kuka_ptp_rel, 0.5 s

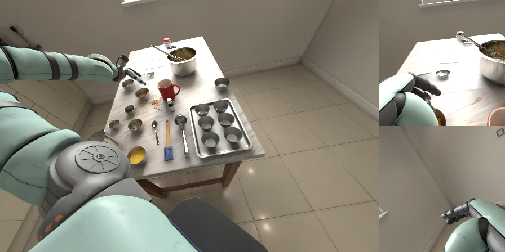R joints 143 57 -84 119 -146 80 -27, 495 54 1256, 50 83 -25, 84 -53 -8, 81, tips 13 -10 103, 18 89 104, 3 90 105. L joints 54 129 -76 108 71 -17 117, 442 611 943, 53 -27 -80, -40 -92 4, 57, tips 13 8 104, 13 -86 104, 5 -37 62. Torso joints 166. Head 38 43. Camera 173 53 1271, 40 44 -80, 60 -79 -14

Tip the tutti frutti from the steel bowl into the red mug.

R: PTP_REL {A1 0.00, A2 -0.06, A3 -0.01, A4 -0.05, A5 0.00, A6 -0.01, A7 -0.01}
L: PTP_REL {A1 -3.65, A2 0.54, A3 6.01, A4 6.80, A5 1.68, A6 -13.89, A7 -2.29}
L: GRIP(19.3)
L: SET_thumb({thumb_x 1.6, thumb_y -19.9, thumb_z -12.2})
L: SET_index({index_x 1.8, index_y 19.9, index_z -11.4})
